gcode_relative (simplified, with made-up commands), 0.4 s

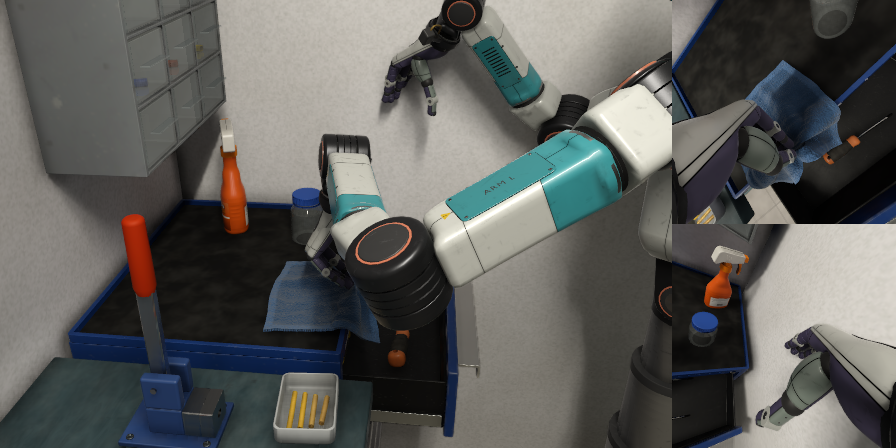R 565 9 414, 0 0 -100, 100 0 0, 93, tips 15 -10 122, 21 103 119, 4 105 123, -13 105 119, -28 101 98. L 441 287 196, -42 -27 -86, -73 -47 50, 0, tips 16 -39 123, 21 -53 121, 4 -51 124, -12 -48 119, -28 -50 106. Camera -232 933 765, 66 -60 -45, -68 -73 -2

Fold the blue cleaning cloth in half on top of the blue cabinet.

T2 G91 G1 X6.5 Y5.8 Z-9.8 A0.0 B0.0 C2.3 S29.5
T2 M100 (thumb) -2.5 41.1 8.2
T2 M100 (index) 1.0 -30.6 5.9
T2 M100 (middle) -0.6 -33.8 4.1
T2 M100 (ring) -1.2 -27.0 1.1
T2 M100 (little) -1.5 -28.0 1.3
